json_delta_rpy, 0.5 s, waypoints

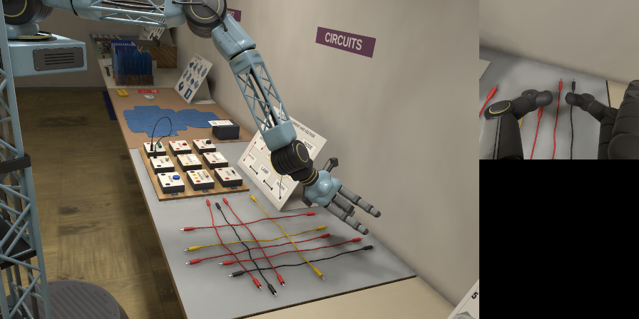R 616 -783 110, 61 -40 -68, -36 -91 20, 20, tips 0 -23 158, 30 123 158, 0 21 160, -30 121 160. Base. Camera -431 -1201 712, 72 58 -39, 65 -75 8

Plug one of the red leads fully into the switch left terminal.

{"arm": {"position": {"x": 2.5, "y": -21.4, "z": -70.8}, "rotation": {"roll": 0.6, "pitch": -6.6, "yaw": -3.5}, "grip": 0.14, "thumb": {"thumb_x": 0.0, "thumb_y": -0.5, "thumb_z": -0.6}, "index": {"index_x": 0.0, "index_y": 0.9, "index_z": -1.5}, "middle": {"middle_x": 0.0, "middle_y": 0.2, "middle_z": 0.0}, "ring": {"ring_x": 0.0, "ring_y": 3.6, "ring_z": -3.6}}}
